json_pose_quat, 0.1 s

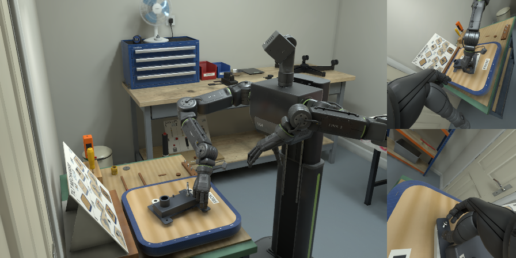R 530 43 100, 8 0 -100, 70 71 5, 24, tips 12 21 105, 20 58 105, 5 58 105, -9 34 55, -18 33 50. L 431 252 330, 0 0 -100, -71 70 0, 81, tips 13 10 103, 18 -89 104, 3 -90 105, -11 -90 102, -24 -88 86. Base. Camera 1275 1001 890, -55 -75 -36, -81 59 -1
{"right": {"position": [0.530, 0.043, 0.100], "rotation": [0.038, 0.379, 0.924, 0.013], "gripper": 0.024, "thumb": [0.012, 0.021, 0.105], "index": [0.020, 0.058, 0.105], "middle": [0.005, 0.058, 0.105], "ring": [-0.009, 0.034, 0.055], "little": [-0.018, 0.033, 0.050]}, "left": {"position": [0.431, 0.252, 0.330], "rotation": [0.002, 0.386, -0.922, -0.001], "gripper": 0.081, "thumb": [0.013, 0.010, 0.103], "index": [0.018, -0.089, 0.104], "middle": [0.003, -0.090, 0.105], "ring": [-0.011, -0.090, 0.102], "little": [-0.024, -0.088, 0.086]}, "base": [0.000, 0.000, 0.000]}

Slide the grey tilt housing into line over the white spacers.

{"right": {"position": [0.530, 0.043, 0.118], "gripper": 0.052, "thumb": [0.013, 0.004, 0.105], "index": [0.020, 0.074, 0.105], "middle": [0.005, 0.074, 0.105], "ring": [-0.009, 0.034, 0.054], "little": [-0.017, 0.033, 0.050]}, "left": {"position": [0.430, 0.252, 0.330]}}
